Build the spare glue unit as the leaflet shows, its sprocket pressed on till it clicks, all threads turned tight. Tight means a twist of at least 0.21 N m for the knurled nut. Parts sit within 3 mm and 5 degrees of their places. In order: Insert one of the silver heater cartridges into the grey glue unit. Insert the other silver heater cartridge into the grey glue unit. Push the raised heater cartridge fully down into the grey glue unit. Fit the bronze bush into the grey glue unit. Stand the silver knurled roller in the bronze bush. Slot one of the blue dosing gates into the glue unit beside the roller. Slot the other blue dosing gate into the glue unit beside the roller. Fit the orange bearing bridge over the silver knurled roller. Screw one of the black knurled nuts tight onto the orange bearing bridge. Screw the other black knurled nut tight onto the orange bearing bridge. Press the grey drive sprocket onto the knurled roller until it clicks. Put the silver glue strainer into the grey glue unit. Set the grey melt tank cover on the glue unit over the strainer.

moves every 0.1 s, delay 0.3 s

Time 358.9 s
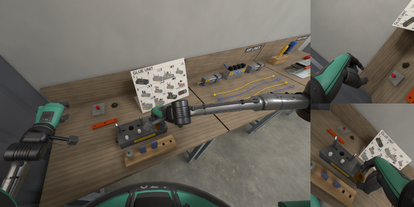C547 R502615322501600500448501585027t515523624i524566626m506565625r489543556l478542551e600545295 L402601329470571564497566425013t515473625i515433625m506457574r490460566l479461560e422594197 E498547

R467513512500481500500e472501512
R470515515500481500500e473502510
R472517517500481501500i499491497m500495499r500501500e472500509
R473518518500481501500e468498509
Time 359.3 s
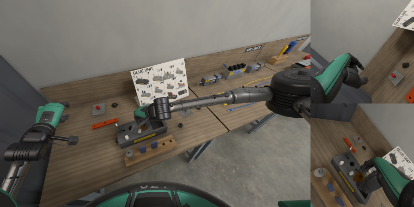C547 R484619324501600500426501567027t515523624i524566626m506565625r489543556l478542551e586545303 L402601329470571564497566425013t515473625i515433625m506457574r490460566l479461560e422594197 E498547

R474517518501482500500
R478516515501485500500
R483514513500488500500
R490513508500493501500
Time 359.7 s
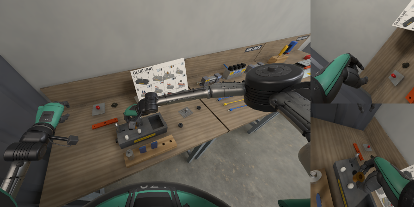C548 R470628332501600500408501540027t515523624i524566626m506565626r490543556l478542551e568545308 L402600329470571564497566425013t515473625i515433625m506457574r490460566l479461560e422594197 E498547

R495513504501496501500
R499513502
R500513501
R500508500500500500500
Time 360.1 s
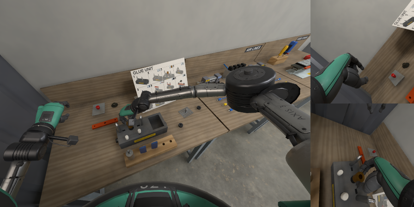C548 R464634335501600501404501528027t515523624i524566626m506565626r490543556l478542551e560549308 L402600329470571564497566425013t515473625i515433625m506457574r490460566l479461560e422594197 E498547

hold
hold
hold
hold
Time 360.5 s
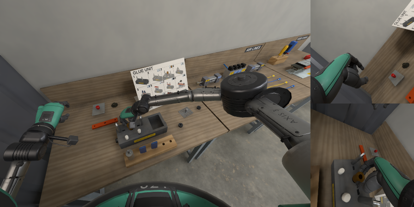C548 R464638335501600501404501527027t515523624i524566626m506565626r490543556l478542551e559551307 L402600329470571564497566425013t515473625i515433625m506457574r490460566l479461560e422594197 E498547

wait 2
R500488500 L510503499499501500500t500494500i500505500
R500476500e505484503 L522507498498501500500
R500463501e507477504 L534512497496501500500t500494500i500505500
R501455501e511474503 L543515496495502500500t500494500i501505500
R504453502e512475502 L549517496494503500500t500495500i501505500e520506499
